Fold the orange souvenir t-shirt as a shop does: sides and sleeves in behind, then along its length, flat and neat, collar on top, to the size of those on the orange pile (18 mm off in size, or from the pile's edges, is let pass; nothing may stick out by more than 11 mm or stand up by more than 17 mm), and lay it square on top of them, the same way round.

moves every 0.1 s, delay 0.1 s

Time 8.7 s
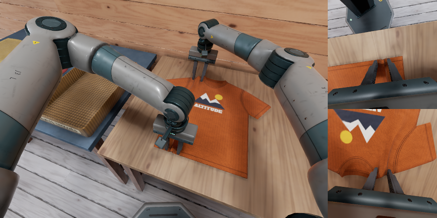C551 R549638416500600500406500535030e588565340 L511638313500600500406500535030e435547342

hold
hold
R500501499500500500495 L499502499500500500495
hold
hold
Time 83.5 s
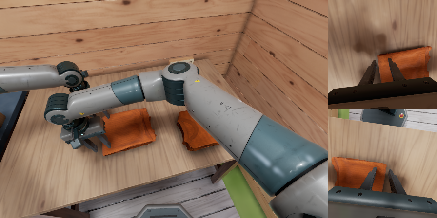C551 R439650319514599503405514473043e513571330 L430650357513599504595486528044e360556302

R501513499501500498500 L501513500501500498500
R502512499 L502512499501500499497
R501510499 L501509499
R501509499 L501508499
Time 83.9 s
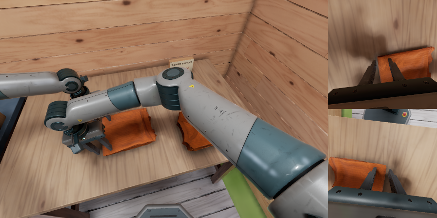C551 R439656319516599504405517473043e511574328 L430656357516599505595483528041e360558302

R501507499 L501506499
R501505499 L501505499
L501503499
R501502499500500500495 L501502499500500500497
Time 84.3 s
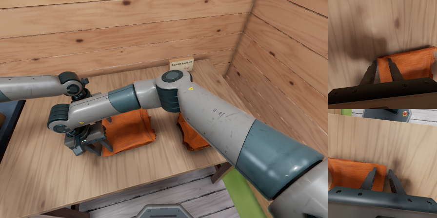C551 R439658319516599505405517472043e511575328 L430658358516599505595483528041e360559302

R502502499
R503501500500500500495 L502501500499500501493
R504501500
R504500500500500500492 L503500500500500501497
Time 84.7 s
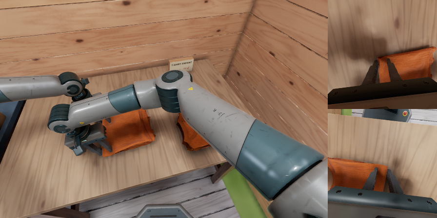C551 R440658320516599505405517472035e512575328 L430658358516599505595483528032e360559303

R504500500
R504501500500500501497 L503501500500500500494
R504501500 L503501500
R504500500500500500493 L503501500500500501495
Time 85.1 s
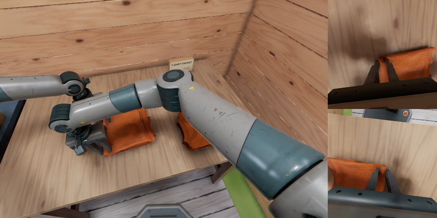C551 R441658320516599505405516472025e513575329 L431657358516599505595483527024e361559303

R504500501 L504500500
R504501500500500500494 L504500500500500501492
R505500501 L504500500
R506500501500500500492 L505501500499500500492
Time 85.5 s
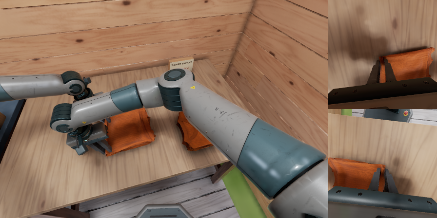C551 R441657320516599505405517472016e514574329 L432657359516599505595483528015e362559304

R506500501500500500492 L505501500500500500492
R506501500499500500495 L505501500500500500495
R504501500499500500495 L503501499500500500495
hold
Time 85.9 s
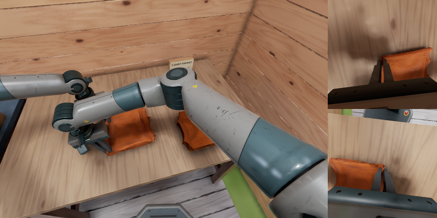C551 R443657321516599505405516472008e515574330 L433657359516599505595483527007e362559305

R502503499500500500500
R501503499
hold
hold
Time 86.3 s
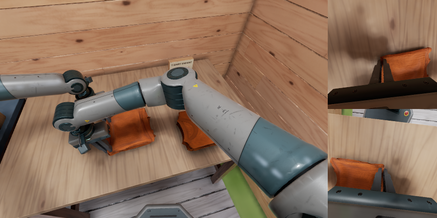C551 R443657321516599505405516472007e515574330 L433657359516599505595483528007e362559305

R503497499499502500500 L502497499500501501500
R505492499499503500500 L504491499500503501500
R507487500 L506486500
R507482500 L507482501
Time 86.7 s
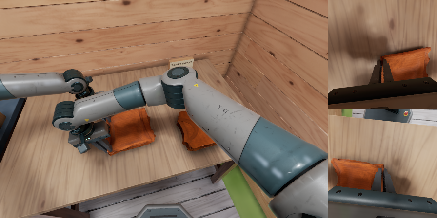C551 R444655321516599504405517474007e516573331 L434655359516599505595484526007e362558305

R508479500 L508479500
R508478500 L508478500
R509478500500500501500 L509478500e505489506
R510477500 L510477501499500501500e505486507
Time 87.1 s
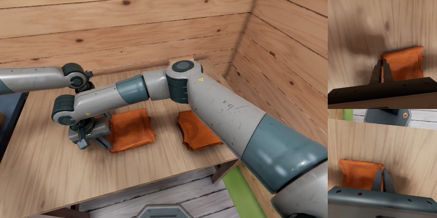C551 R446648321516599504405516475007e519568333 L437648359515599505595484525007e363555306

R512476501 L512476501
R513475501 L513475501
R514475501500501501500 L514474501500500501500
R515474500 L515473501500500501500
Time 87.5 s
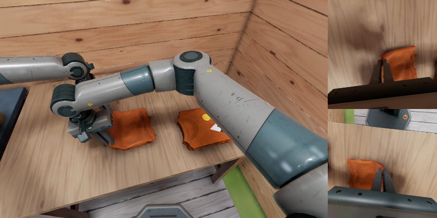C551 R450639321514599504404515475007e524562336 L440639360515599504596485525007e365549308

R517473500499500501500 L517473500499500502500
R518473501499500501500 L518473501
R519473501499500502500 L519472501499500502500
R520472501 L520472501
